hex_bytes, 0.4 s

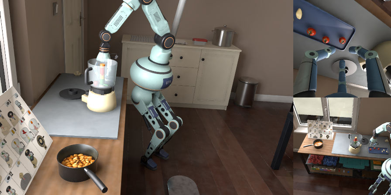R -243 564 1664, -4 100 -3, 0 -3 -100, 41, tips 0 -28 147, 25 15 147, -25 15 147. Base. Camera 694, 3 39 92, 100 -9 0

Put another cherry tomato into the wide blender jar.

81C7ECA3983785F788B68800800800800800800800800800800800800
